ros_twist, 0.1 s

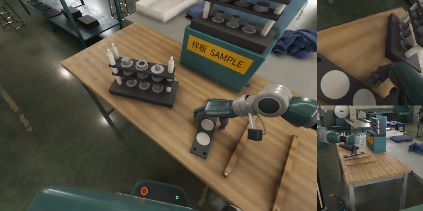R 385 -143 21, 0 -1 -100, 27 96 -1, 75, tips 15 2 124, 24 92 126, 7 92 125, -10 40 66, -22 39 60. Base. Camera 122 8 503, 54 10 -83, 17 -99 0

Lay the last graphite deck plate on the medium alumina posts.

twist: {linear: {x: 0.000, y: -0.005, z: -0.010}, angular: {x: 0.00, y: 0.00, z: 0.00}}
gripper: {position: 0.075}
thumb: {thumb_x: 0.000, thumb_y: 0.000, thumb_z: 0.000}
index: {index_x: 0.000, index_y: 0.000, index_z: 0.000}
middle: {middle_x: 0.000, middle_y: 0.000, middle_z: 0.000}
ring: {ring_x: 0.000, ring_y: 0.000, ring_z: 0.000}
little: {little_x: 0.000, little_y: 0.000, little_z: 0.000}
cmd_vel: {linear: {x: 0.000, y: 0.000}, angular: {z: 0.00}}
